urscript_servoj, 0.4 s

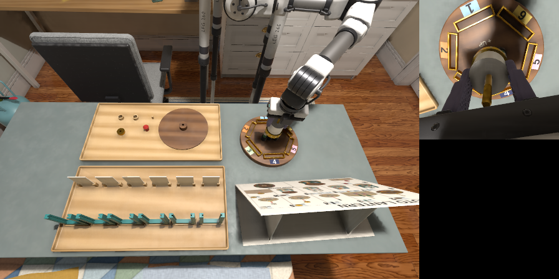R joints -96 95 95 126 84 90 145, 533 215 924, -14 -2 -99, -12 99 0, 46. Torso joints 680. Base. Camera 995 74 1509, -50 -10 -86, -24 97 2
servoj([-1.6830, 1.6566, 1.6585, 2.1927, 1.4677, 1.5666, 2.5244])
rq_move(148)
set_torso([0.680])
set_base([0.000, 0.000, 0.0000])

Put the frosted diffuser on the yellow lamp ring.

servoj([-1.6836, 1.6556, 1.6597, 2.1933, 1.4689, 1.5654, 2.5243])
rq_move(111)
set_base([0.000, 0.000, 0.0001])
